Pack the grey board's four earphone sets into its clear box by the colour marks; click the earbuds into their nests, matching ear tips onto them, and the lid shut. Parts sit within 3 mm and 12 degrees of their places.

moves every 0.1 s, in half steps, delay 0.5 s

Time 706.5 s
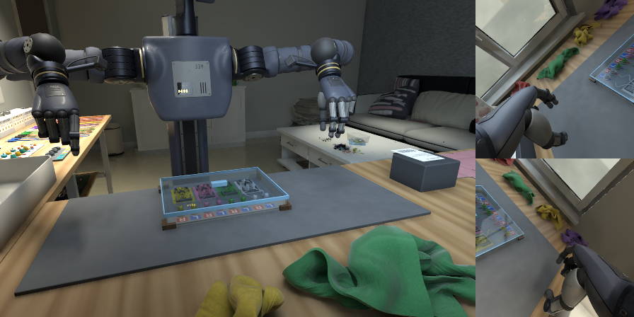C517 R415538388500600500555500416038t515511613i515583615m506543574r490540566l479539560e330494447 L558538434499600500486500599057t515489624i524417625m507417626r490460566l479461560e591489530

hold
hold
hold
hold
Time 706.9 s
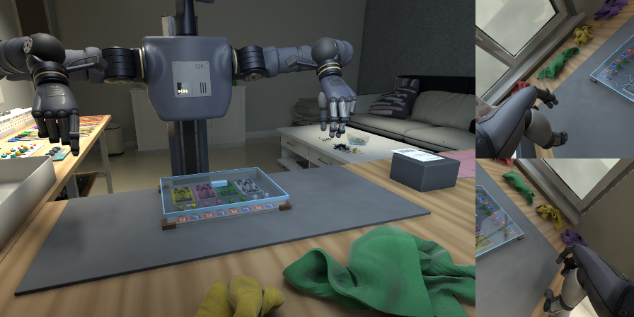C517 R415538388500600500555500416038t515511613i515583615m506543574r490540566l479539560e330494447 L558538434499600500486500599057t515489624i524417625m507417626r490460566l479461560e591489530

hold
hold
hold
hold
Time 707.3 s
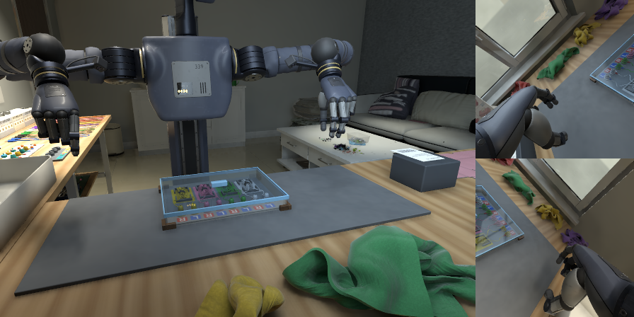C517 R415538388500600500555500417038t515511613i515583615m506543574r490540566l479539560e331494447 L558538434499600500486500599057t515489624i524417625m507417626r490460566l479461560e591489530

hold
hold
hold
hold
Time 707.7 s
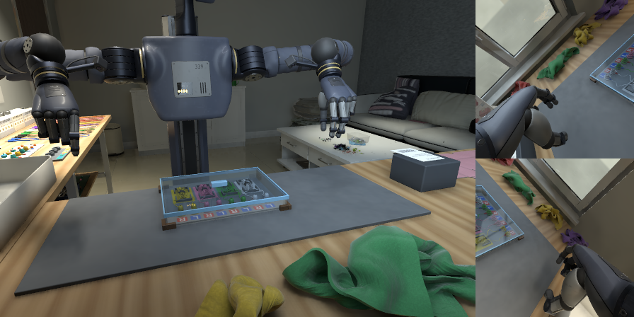C517 R415538388500600500555500417038t515511613i515583615m506543574r490540566l479539560e331494447 L558538434499600500486500599057t515489624i524417625m507417626r490460566l479461560e591489530

done
